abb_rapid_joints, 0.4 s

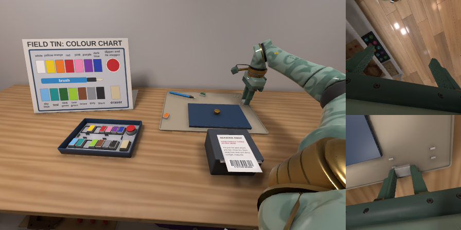R joints 122 99 -94 73 -135 120 -106, 365 -708 23, 1 -1 -100, 63 -77 1, 29. L joints 149 82 -102 144 163 -128 110, 338 308 105, -2 0 -100, 0 100 0, 110. Torso joints 146. Base. Head -46 37. Camera 221 -63 368, 55 -57 -61, -72 -69 0
T_ROB_R: MoveAbsJ [121.8,98.6,-93.9,72.8,-135.4,119.8,-106.2], vmax, fine, tool0;
T_ROB_R: g_MoveTo 28.7;
T_ROB_L: MoveAbsJ [149.2,82.0,-102.1,143.6,162.9,-128.1,109.8], vmax, fine, tool0;
T_ROB_L: g_MoveTo 110.0;
Set_torso [145.6];
Set_base [0.0,0.0,0.0];
Set_head [-46.3,37.5];

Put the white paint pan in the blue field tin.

T_ROB_R: MoveAbsJ [120.6,97.9,-88.6,76.1,-139.9,126.8,-106.6], vmax, fine, tool0;
T_ROB_R: g_MoveTo 0.0;
